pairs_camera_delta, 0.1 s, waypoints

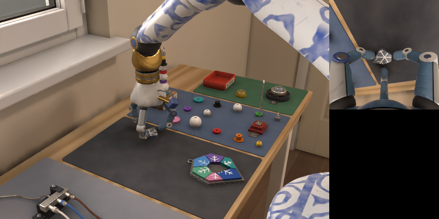R -40 58 1020, 2 88 47, -97 13 -21, 46, tips 0 -31 133, 26 15 132, -27 16 133. Base. Camera 1322, -1 -88 -47

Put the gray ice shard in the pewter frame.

position x=+0 y=+7 z=+4 rotation rx=+0.4 ry=+0.2 rz=-0.1 grip=+1 thumb thumb_x=+0 thumb_y=+0 thumb_z=+0 index index_x=+0 index_y=+0 index_z=+0 middle middle_x=+0 middle_y=+0 middle_z=+0 | base forward=+1 left=-1 turn_left=+0.0
